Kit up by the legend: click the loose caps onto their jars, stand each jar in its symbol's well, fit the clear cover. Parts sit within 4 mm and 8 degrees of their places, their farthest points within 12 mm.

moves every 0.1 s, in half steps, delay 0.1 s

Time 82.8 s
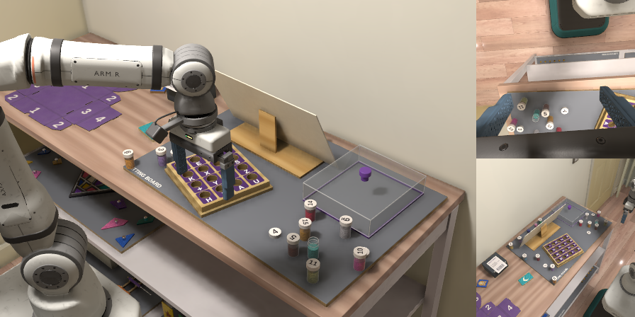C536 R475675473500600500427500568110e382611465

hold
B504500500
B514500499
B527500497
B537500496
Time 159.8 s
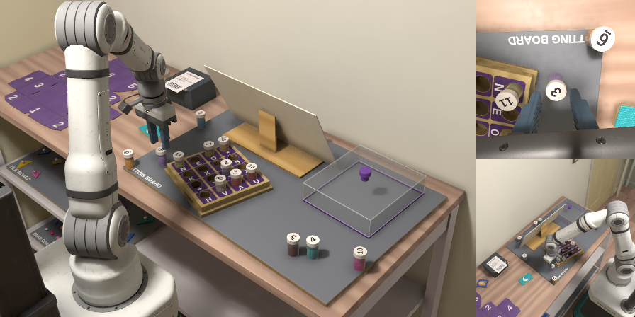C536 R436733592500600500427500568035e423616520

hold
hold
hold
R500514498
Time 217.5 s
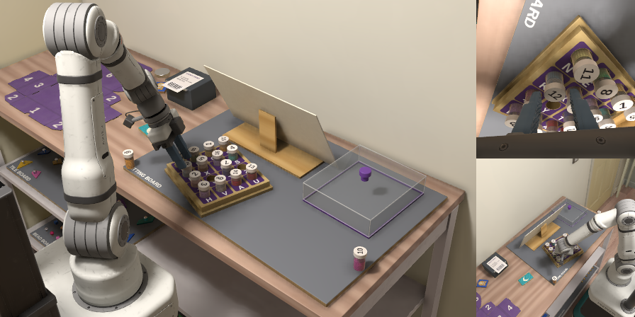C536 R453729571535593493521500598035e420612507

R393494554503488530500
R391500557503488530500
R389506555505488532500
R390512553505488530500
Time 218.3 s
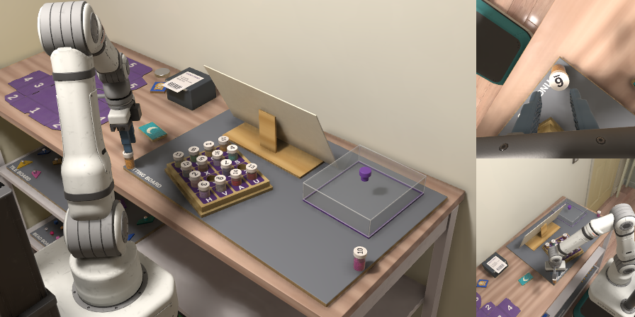C536 R414732590501600500505500600035e415615518

R498508500
hold
hold
hold
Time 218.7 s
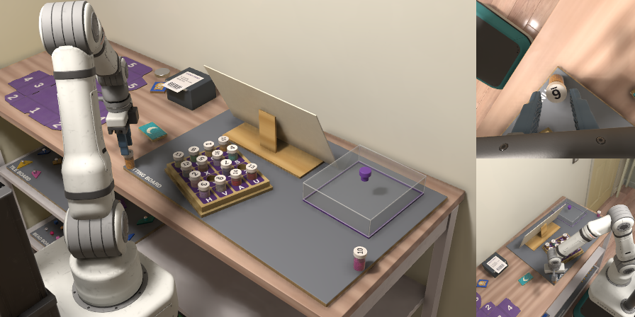C536 R413733591500600500505500600035e415615518

R500512500
R500526500
R500526502
R500518500
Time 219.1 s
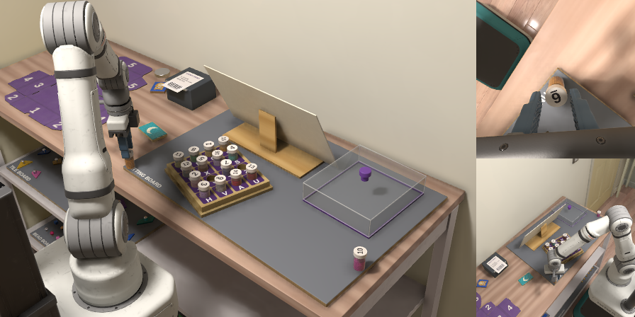C536 R413737591500600500505500600035e415616521

hold
R500502500
hold
hold
R500500500500500502488
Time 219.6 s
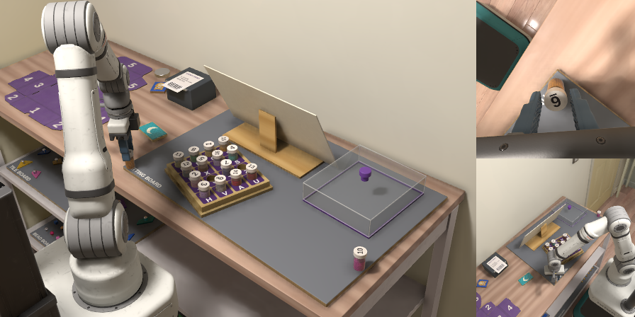C536 R413738591500600500505500600035e415616522

hold
R500500500500500500500
hold
R500494500
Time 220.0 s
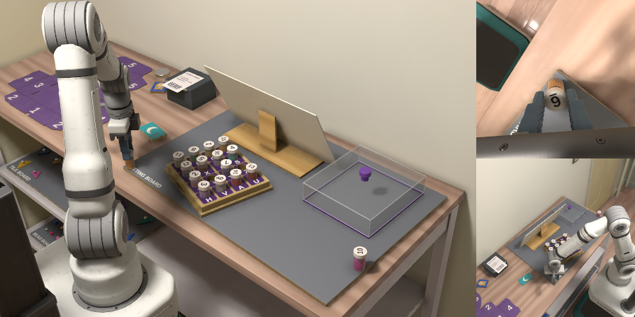C536 R413738591500600500505500600027e415616522

R504472498
R512444497
R535424493
R559422488
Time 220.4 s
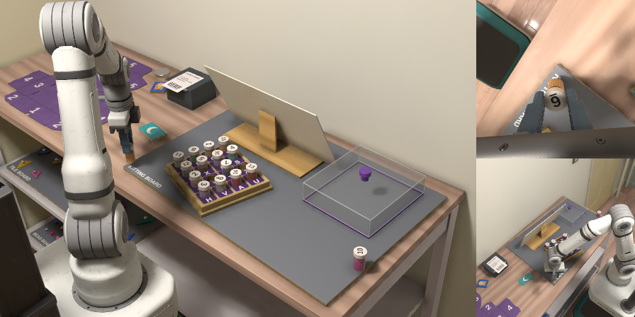C536 R418726590500600501505499600027e416614515

R583436482
R594456479
R604478478
R608492478
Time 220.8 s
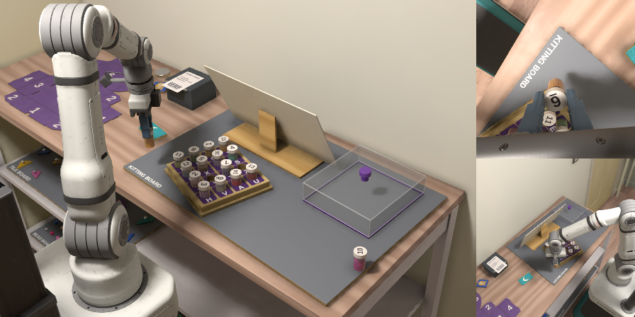C536 R435718586499600501505499600027e420612507

R610498478
R608500478
R608502478
R610502478
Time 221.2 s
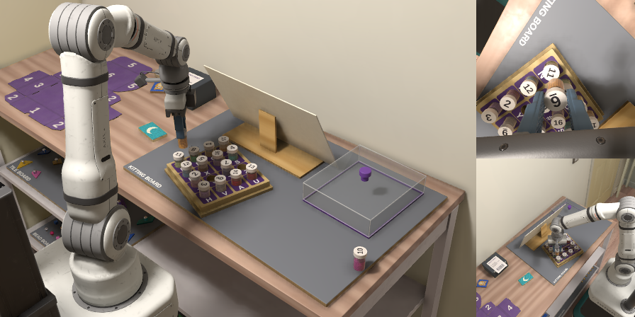C536 R458718582499600500505500600027e426612507

R610502478
R610502478
R606514478
R597528481
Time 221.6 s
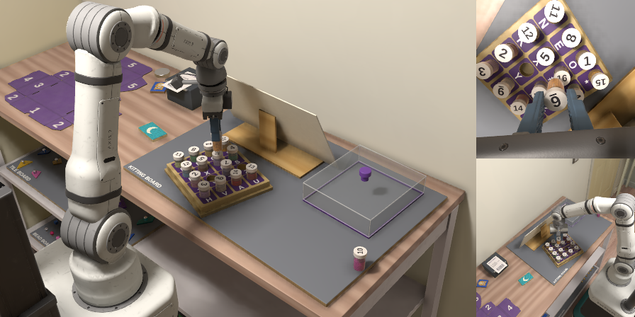C536 R483720576499600500505500600027e434614510

R567546488
R537554492
R514542497
R504522500
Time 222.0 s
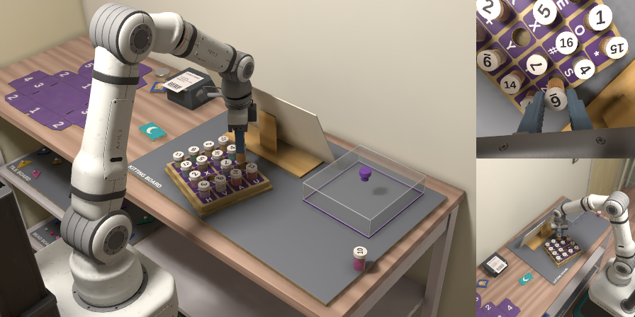C536 R491728575500600500505500600027e441617515

R498508500
hold
hold
hold
R500512502
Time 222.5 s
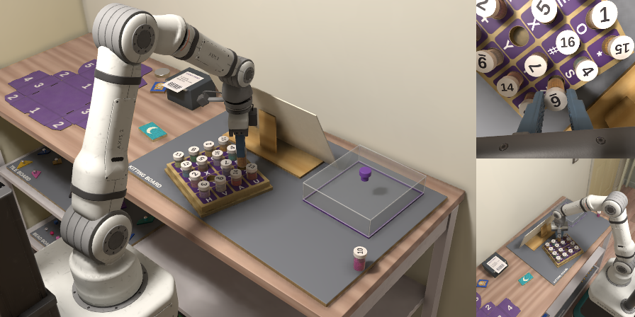C536 R491729575500600500505500600027e441618516

R500526502
R500532500
R500526500
R500514500
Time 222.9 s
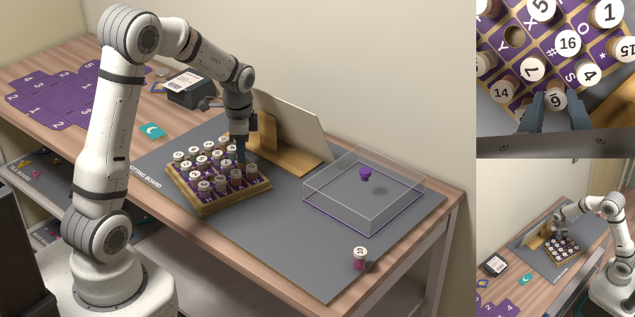C536 R491735575500600500505500600027e443619518

hold
hold
R500500498
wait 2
R500500500500500500510
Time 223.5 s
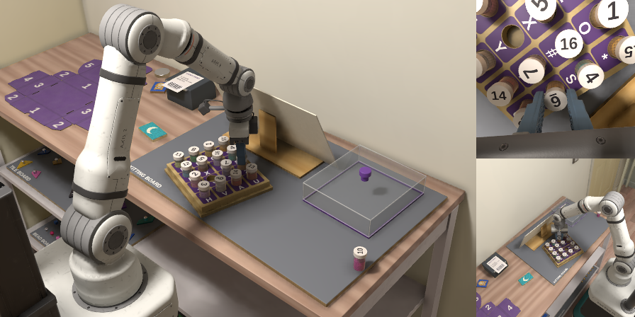C536 R491735575500600500505500600027e444619518

R500500500500500500508
hold
hold
R500484498
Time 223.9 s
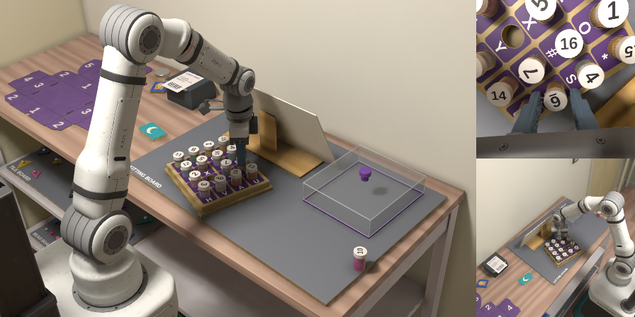C536 R491735575500600500505500600035e444619518

R502460496
R516450474
R539462444
R557480420
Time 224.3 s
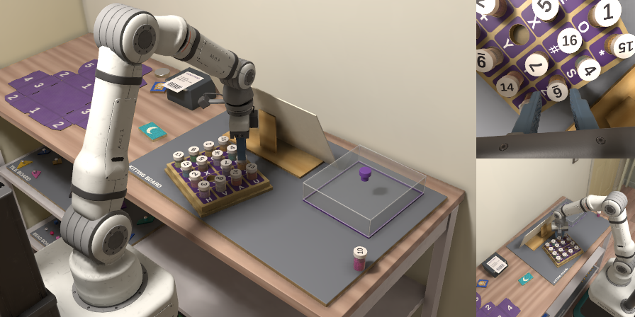C536 R494727570500600500505500600035e442617513

R562488412
R562492410
R562494410
R562496410
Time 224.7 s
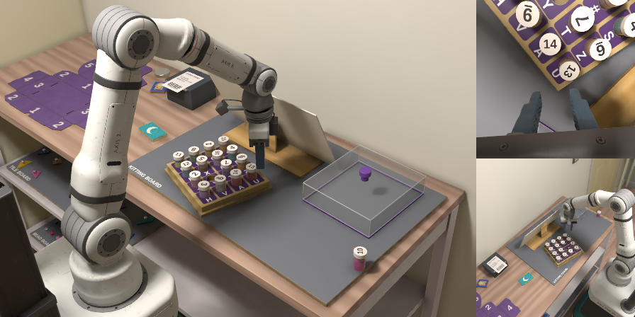C536 R507726551500600501505499600035e444616505

R562496410
R562498412
R562500412
R562502412
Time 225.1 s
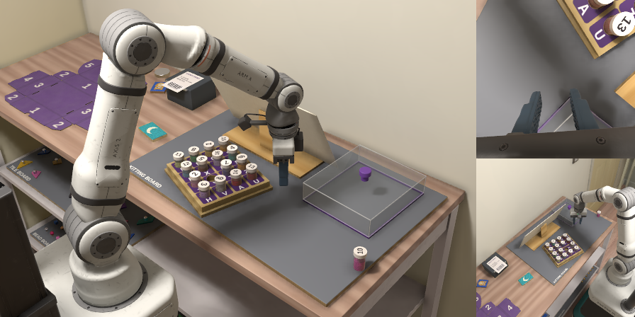C536 R519725535500600501505499600035e449616500

R562502410
R562502410
R562504410500500500500
R562506412
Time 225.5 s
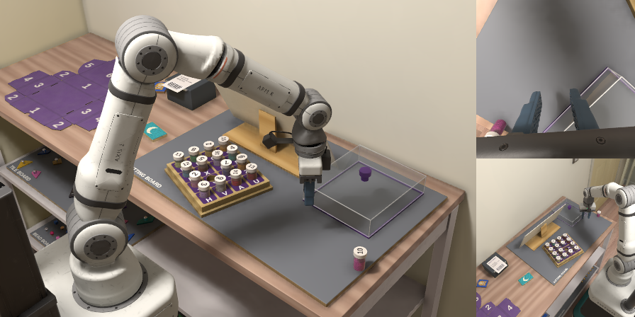C536 R532726516500600501505499600035e456618495

R562508412
R562510412
R560514412
R555520420
